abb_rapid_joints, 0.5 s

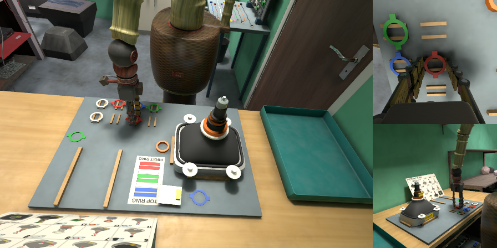R joints 15 24 40 94 1 23 -113, 522 -130 804, -1 1 -100, 99 13 -1, 50. Torso joints 253. Base. Camera 1040 96 1400, -66 -1 -75, -13 99 10
MoveAbsJ [15.1,24.0,39.8,93.7,0.9,22.8,-113.4], vmax, fine, tool0;
g_MoveTo 50.3;
Set_torso [253.5];
Set_base [0.0,0.0,0.0];

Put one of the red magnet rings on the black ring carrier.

MoveAbsJ [15.2,24.1,39.9,93.7,0.9,22.6,-113.4], vmax, fine, tool0;
g_MoveTo 34.4;
